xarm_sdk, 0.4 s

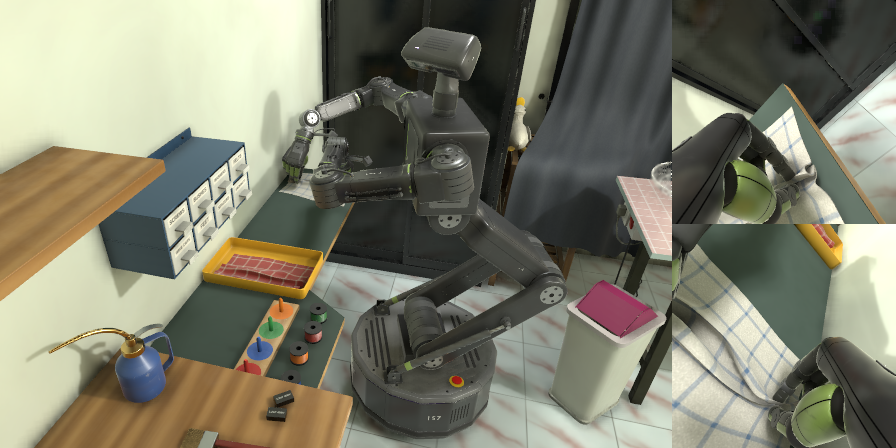R 439 -330 734, 13 -6 -99, 36 93 0, 0, tips 15 36 123, 18 51 122, 7 45 63, -11 43 56, -22 42 51. L 276 -268 734, 14 -4 -99, 36 93 1, 0, tips 14 -34 123, 18 -49 122, 7 -45 63, -10 -43 56, -22 -42 51. Base. Camera 352 1298 1574, -3 -85 -53, -100 3 0
right.set_servo_cartesian([439.3, -330.4, 734.0, -179.8, 8.3, 158.8])
right.set_gripper_position(0)
right.move_thumb(14.9, 35.7, 123.3)
right.move_index(17.8, 50.9, 122.4)
right.move_middle(6.5, 44.5, 63.1)
right.move_ring(-10.5, 42.5, 55.9)
right.move_little(-21.9, 41.7, 51.0)
left.set_servo_cartesian([276.4, -268.1, 733.6, 179.2, 8.3, 158.7])
left.set_gripper_position(0)
left.move_thumb(14.0, -34.4, 123.2)
left.move_index(18.0, -48.6, 121.8)
left.move_middle(6.7, -44.9, 62.7)
left.move_ring(-9.7, -43.4, 55.6)
left.move_little(-21.8, -41.7, 50.6)
base.move(0.0, 0.0, 0.0)

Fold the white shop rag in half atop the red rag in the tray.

right.set_servo_cartesian([440.0, -328.4, 732.0, -180.1, 8.0, 159.0])
right.move_thumb(16.5, 50.2, 118.7)
right.move_index(18.3, 44.4, 119.8)
right.move_middle(6.5, 44.6, 63.1)
right.move_ring(-10.8, 42.8, 55.6)
right.move_little(-21.1, 40.8, 51.4)
left.set_servo_cartesian([276.3, -268.9, 732.3, 179.5, 8.1, 158.7])
left.move_thumb(16.9, -48.4, 118.8)
left.move_index(18.5, -43.2, 119.6)
left.move_middle(6.7, -45.0, 62.7)
left.move_ring(-9.8, -43.7, 55.4)
left.move_little(-21.5, -41.7, 50.6)
